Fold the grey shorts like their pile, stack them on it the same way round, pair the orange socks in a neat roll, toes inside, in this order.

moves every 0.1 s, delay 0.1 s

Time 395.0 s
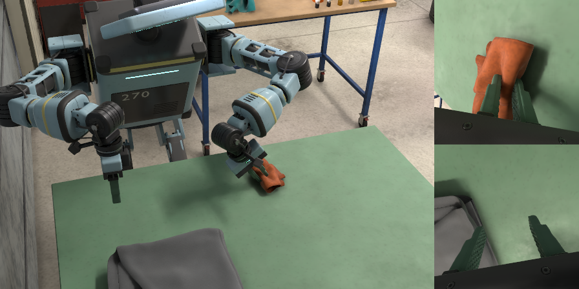C537 R438740517502600491476509597061e369697556 L538774574550584522423555466017e561703615

L501501501499500501500
L501501500499500502500
L501501500
L500501500500499501494
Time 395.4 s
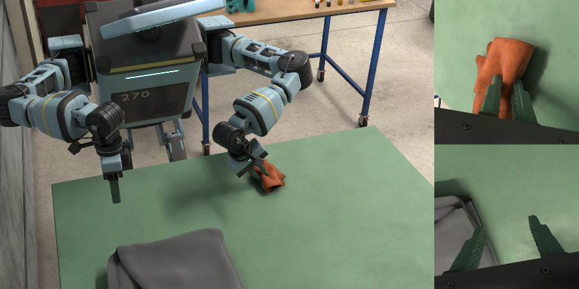C537 R438740517502600491476509597061e369697556 L538774574549585521423553466015e562703616

L500501500500499500504
L500501501500500500500
hold
L501501500
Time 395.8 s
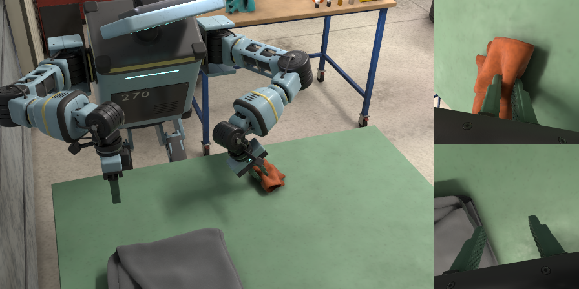C537 R438740517502600491476509597061e369697556 L538774574549585522423553466015e562703615

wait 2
L500501500
hold
L499500500
L498499499499500501500
L497499499
L496499498500500501500
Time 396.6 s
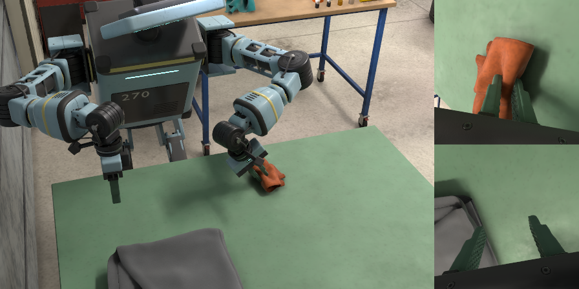C537 R438740517502600491476509597061e369697556 L537773574548585521422553465015e562703616

L493499497500500501500e495496496
L490500496500500501500
L486500494
L483501493500500501500
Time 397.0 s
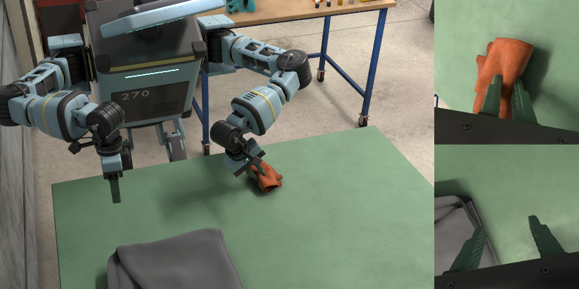C537 R438740517502600491476509597061e369696557 L535773573547586521422552465015e560702614

L481499491e485495488
L480500490499501500500e481488486
L478500490
L477499490
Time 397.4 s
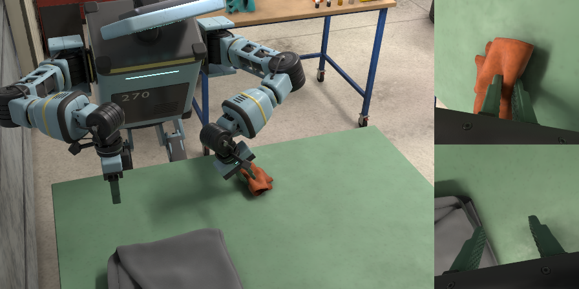C537 R438740517502600491476509597061e369697556 L527773569547586520421551466015e553700609

L479501491500501501500
L480500490
L480500491
L479500491500501501500
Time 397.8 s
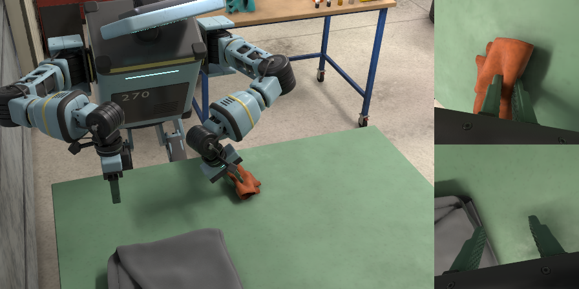C537 R438740517502600491476509597061e369697556 L517773565546586520420550466015e546701604

L479500491e482500491
L479501491499501501500e481499491
L479500491499501501500
L480500491500501501500
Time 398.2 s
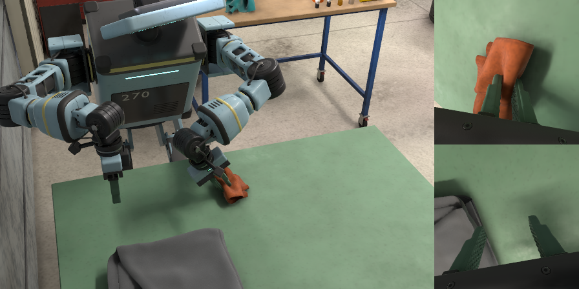C537 R438740517502600491476509597061e369697556 L508773561546587519420549467015e538701599

L482500491500501501500
L483501493499502501500
L486500494
L490500496499500501500
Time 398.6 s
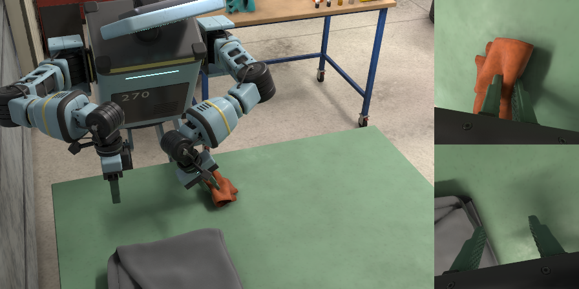C537 R438740517502600491476509597061e369697556 L499773557545588517418548468015e531703596

L492500497499500502500
L494500498
L496499499500500502500
L498498499499500503500
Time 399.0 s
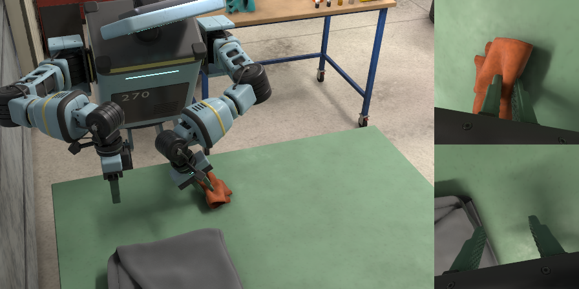C537 R438740517502600491476509597061e369697556 L496773555543589516417546468015e528703596

L499499499
hold
hold
hold
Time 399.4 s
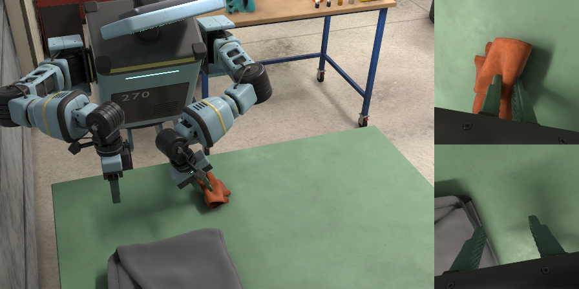C537 R438740517502600491476509597061e369697556 L495772555541590515416544468015e529703596

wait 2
L501498501499501504500
L503496501497502509500
L505495501496501511500
L504496501496501512500e525495511
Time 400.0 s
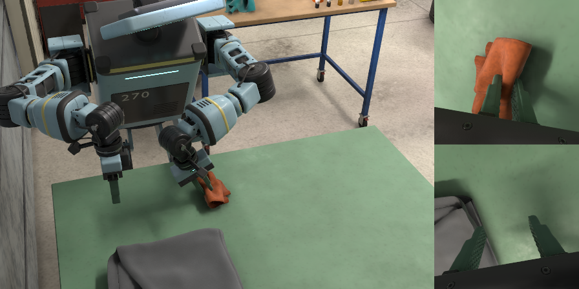C537 R438740517502600491476509597061e369697556 L495771555535593513413538468015e533703597

L504496501496502512500e525496512
L505497502496502512500
L506497502496502514500
L506497502496501515500
